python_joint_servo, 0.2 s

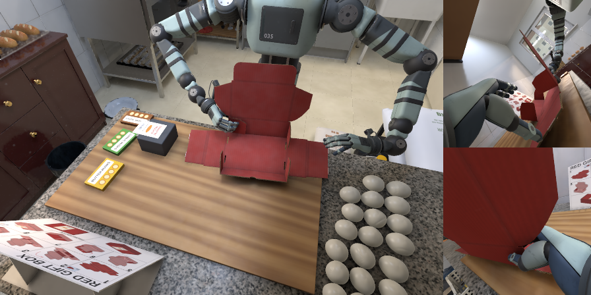R joints 46 67 87 116 -9 -9 -53, 392 -86 863, -16 91 -37, 98 19 3, 2, tips 10 33 103, 19 46 104, 6 48 103, -11 48 103. L joints 24 71 115 84 -11 -66 -114, 407 266 854, 17 -79 -59, -28 53 -80, 81, tips 12 10 103, 18 -89 104, 3 -90 105, -11 -90 102. Torso joints 734. Base. Camera 1075 95 1514, -63 -22 -75, -31 95 -2
right.servo_j([0.811, 1.162, 1.514, 2.022, -0.163, -0.154, -0.922])
right.gripper.move(0.002)
right.move_thumb(0.010, 0.033, 0.103)
right.move_index(0.019, 0.046, 0.104)
right.move_middle(0.006, 0.048, 0.103)
right.move_ring(-0.011, 0.048, 0.103)
left.servo_j([0.424, 1.243, 2.008, 1.460, -0.197, -1.156, -1.998])
left.gripper.move(0.081)
left.move_thumb(0.012, 0.010, 0.103)
left.move_index(0.018, -0.089, 0.104)
left.move_middle(0.003, -0.090, 0.105)
left.move_ring(-0.011, -0.090, 0.102)
torso.move(0.734)
base.move(0.000, 0.000, 0.000)

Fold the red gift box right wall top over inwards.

right.servo_j([0.812, 1.162, 1.514, 2.021, -0.160, -0.154, -0.920])
right.gripper.move(0.000)
right.move_thumb(0.014, 0.068, 0.079)
right.move_index(0.017, 0.032, 0.097)
right.move_middle(0.004, 0.036, 0.096)
right.move_ring(-0.010, 0.040, 0.099)
left.servo_j([0.406, 1.247, 2.013, 1.471, -0.213, -1.143, -1.995])
left.move_thumb(0.012, 0.011, 0.104)
left.move_index(0.018, -0.089, 0.105)
